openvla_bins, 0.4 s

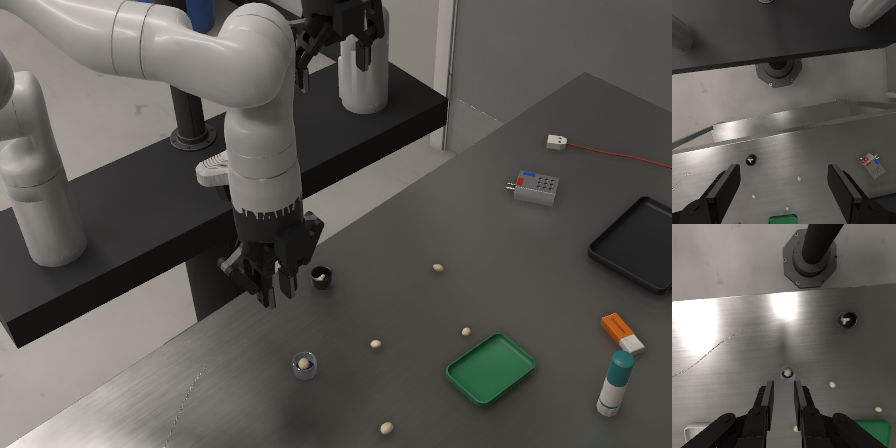R -70 71 985, 3 74 68, 79 -43 44, 21. L -4 -203 1118, 2 73 68, 85 -37 37, 85. Camera 855, -2 -73 -68

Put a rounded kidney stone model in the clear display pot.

109 108 130 128 129 128 235 128 128 128 128 128 128 254
